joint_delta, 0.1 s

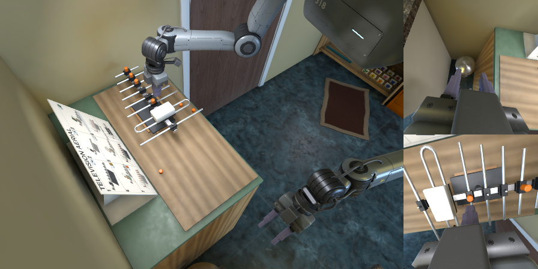R joints 14 1 25 82 -60 -92 23, 485 -336 166, 8 2 -100, 22 -98 0, 0. L joints -34 18 -1 123 4 -51 23, 372 317 207, 63 11 -77, 17 -99 0, 44. Torso joints 653. Base. Camera 642 371 967, -25 -48 -84, -91 42 4

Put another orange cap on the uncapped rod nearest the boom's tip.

R393499526613447601529528 L499500499499502501499500 B500500500
